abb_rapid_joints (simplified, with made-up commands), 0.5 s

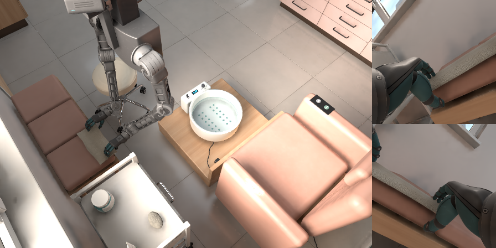R joints 2 8 -60 54 -98 -59 134, 411 -59 65, 68 -1 -73, 73 -3 68, 71, tips 15 3 125, 21 90 126, 4 88 125, -13 89 121. L joints -6 14 -45 61 -107 -52 138, 421 163 63, 67 7 -74, -73 -8 -67, 69, tips 15 -4 125, 21 -87 125, 4 -89 125, -12 -90 122. Torso joints 231. Base. Camera 525 1078 1796, -31 -37 -87, -75 66 -1
T_ROB_R: MoveAbsJ [1.6,7.7,-60.4,53.6,-98.5,-59.3,134.0], v10, fine, tool0;
T_ROB_R: g_MoveTo 71.3;
T_ROB_R: Set_thumb [15.1,3.2,124.8];
T_ROB_R: Set_index [21.0,90.5,126.0];
T_ROB_R: Set_middle [3.9,88.4,125.4];
T_ROB_R: Set_ring [-13.0,89.1,121.5];
T_ROB_L: MoveAbsJ [-5.6,14.1,-44.8,60.6,-106.5,-51.8,137.7], v10, fine, tool0;
T_ROB_L: g_MoveTo 69.3;
T_ROB_L: Set_thumb [15.3,-3.6,124.5];
T_ROB_L: Set_index [21.3,-87.1,125.1];
T_ROB_L: Set_middle [4.3,-88.6,125.3];
T_ROB_L: Set_ring [-12.2,-89.5,121.8];
Set_torso [231.3];
Set_base [0.0,0.0,0.0];

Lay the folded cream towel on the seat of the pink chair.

T_ROB_R: MoveAbsJ [2.0,8.1,-59.8,54.8,-97.8,-58.4,132.8], v30, fine, tool0;
T_ROB_R: g_MoveTo 60.6;
T_ROB_R: Set_thumb [15.2,8.3,124.8];
T_ROB_R: Set_index [21.0,87.0,126.0];
T_ROB_R: Set_middle [4.0,79.0,125.5];
T_ROB_R: Set_ring [-12.9,79.6,121.5];
T_ROB_L: MoveAbsJ [-5.3,14.3,-44.3,61.7,-105.7,-50.9,136.5], v20, fine, tool0;
T_ROB_L: g_MoveTo 53.3;
T_ROB_L: Set_thumb [15.4,-10.8,124.5];
T_ROB_L: Set_index [21.3,-76.7,125.1];
T_ROB_L: Set_middle [4.4,-79.2,125.3];
T_ROB_L: Set_ring [-12.2,-81.0,121.8];
Set_base [0.0,-0.1,0.0];
